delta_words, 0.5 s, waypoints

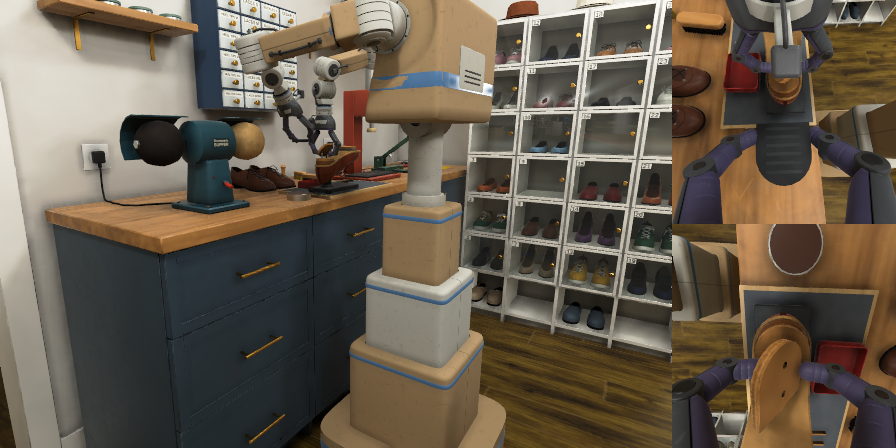R -42 95 1548, 0 100 1, -81 -1 58, 31, tips 0 -26 129, 0 21 128. L -111 28 1451, 34 82 47, 82 0 -58, 47, tips 0 31 146, 0 -32 146. Base. Camera 1135, 0 22 98, 100 0 0

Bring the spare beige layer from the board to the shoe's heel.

R right 2 up 1 near 1 tipaway 0 close 17t500509498i500489498 L right 2 up 1 near 1 tipaway 0 close 15t500470489i500545479 B500500500
